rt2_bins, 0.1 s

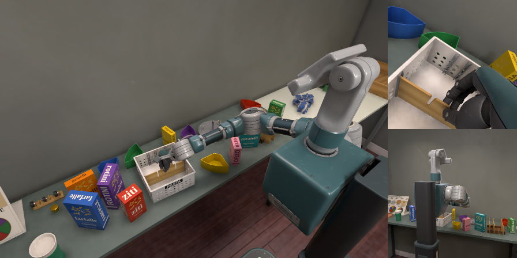R 545 221 81, 2 16 -99, 100 -4 2, 1, tips 15 38 124, 23 55 125, 6 54 125, -10 40 62, -22 40 56. Base. Camera -117 509 921, 63 -43 -65, -57 -82 -1

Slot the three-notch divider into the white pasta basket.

0 128 128 127 128 128 128 255 128 126 129 128 128 128 128 129 129 128 128 128 128 128 128 128 128 128
